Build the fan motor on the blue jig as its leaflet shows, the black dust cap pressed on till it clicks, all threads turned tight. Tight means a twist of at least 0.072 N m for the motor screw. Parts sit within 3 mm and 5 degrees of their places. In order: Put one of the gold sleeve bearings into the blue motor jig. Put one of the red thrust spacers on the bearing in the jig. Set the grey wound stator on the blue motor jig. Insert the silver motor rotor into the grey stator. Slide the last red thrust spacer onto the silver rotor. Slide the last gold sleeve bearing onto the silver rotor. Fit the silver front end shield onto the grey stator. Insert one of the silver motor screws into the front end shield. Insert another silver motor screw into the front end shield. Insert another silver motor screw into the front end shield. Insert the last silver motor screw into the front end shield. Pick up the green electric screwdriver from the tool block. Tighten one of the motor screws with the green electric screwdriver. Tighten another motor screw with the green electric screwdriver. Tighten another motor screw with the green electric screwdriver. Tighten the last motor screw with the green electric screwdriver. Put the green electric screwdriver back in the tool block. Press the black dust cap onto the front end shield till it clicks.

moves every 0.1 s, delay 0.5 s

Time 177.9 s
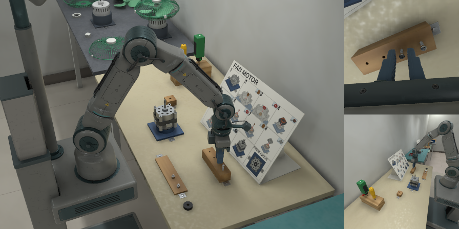C536 R541765540500600500507500400018e475646537

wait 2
R500494500
R500485500
R500472500
R498464502
R493460511
R487461521
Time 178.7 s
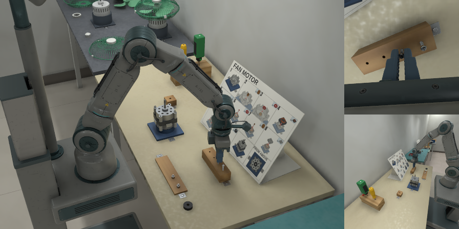C536 R541764540500600500507500400008e475646536

R480467532
R476474540
R473481545
R472485546
R471488546
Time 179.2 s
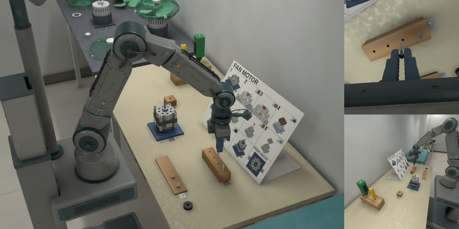C536 R540751542500600500506500400008e467642537

R470491547
R471493548
R471495548
R471496548
R470497548
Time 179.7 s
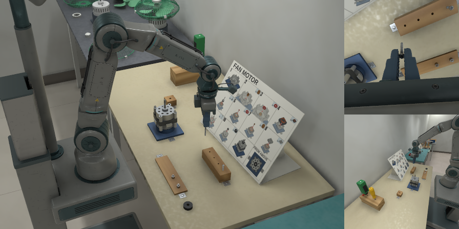C536 R528738562500600500506500400008e452637542

R471499547
R471501547
R473504545
R475506540
R483508528
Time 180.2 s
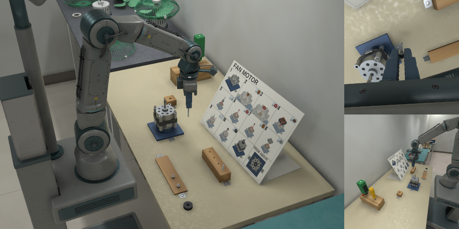C536 R513734586500600500506500400008e445636545

R490508517
R496505508
hold
hold
hold
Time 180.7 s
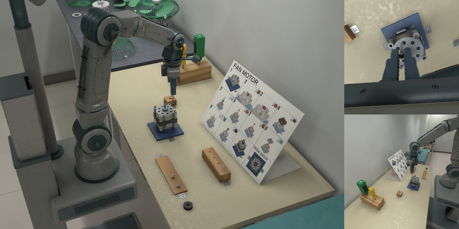C536 R498735609500600500506500400008e446636550

hold
R500504499
R500508500
R500510500
R501509500
R500512500
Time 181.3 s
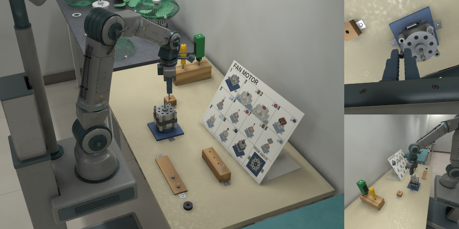C536 R495737614500600501506501400008e447637552

R500515500
R500516500
R500514500
R499514500
R499515500
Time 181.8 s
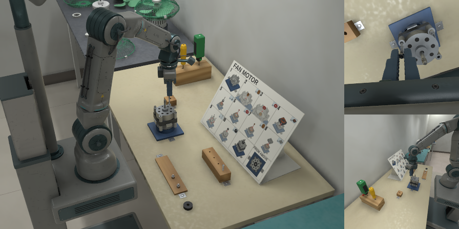C536 R496741614500600501506501400008e449637552

R500513500
R500510500
hold
hold
hold
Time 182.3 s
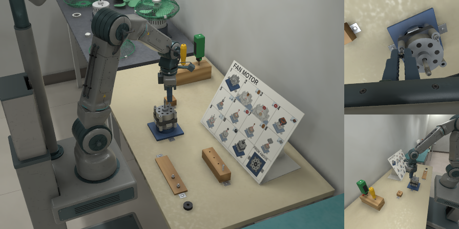C536 R495748614500600501506501400008e453638555

R500501499500500500510
R500501499500500500507
R500500500
hold
R500496500
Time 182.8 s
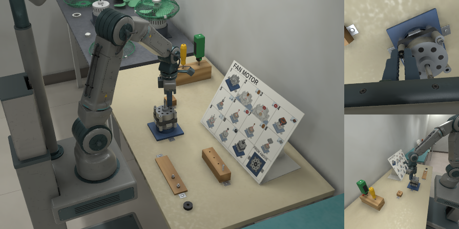C536 R495752614500600501507501400008e455639556

R500491500
R504485496
R511481490
R521483480500500500503
R530488470
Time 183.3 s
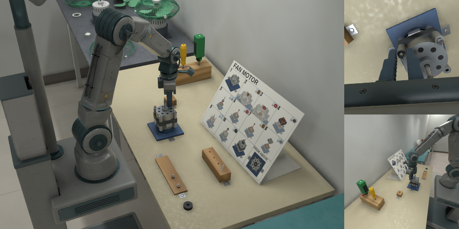C536 R495753614500600501507501400015e455639556

R535494461
R536498457
R535501456
R534503455
R532504454
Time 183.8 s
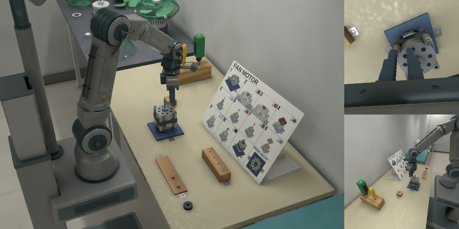C536 R499745610500600501507501400018e452638553

R530505453
R529507452
R528508451
R526508450
R524508450e517505485
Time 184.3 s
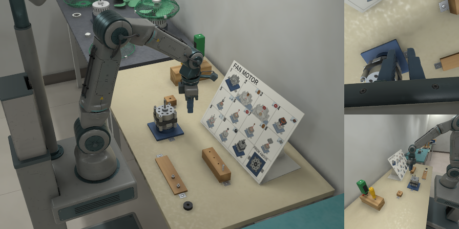C536 R517745589500600501507501400018e455638548

R523510450e517506483
R522511449
R519512451
R515513454
R511514463
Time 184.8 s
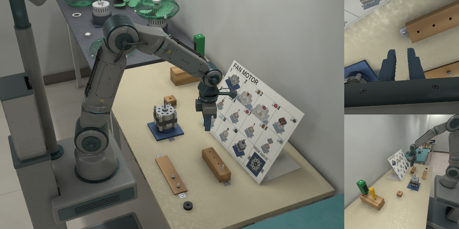C536 R532748564500600501507501400018e462640543

R507513476
R503509488
hold
R500501499
hold
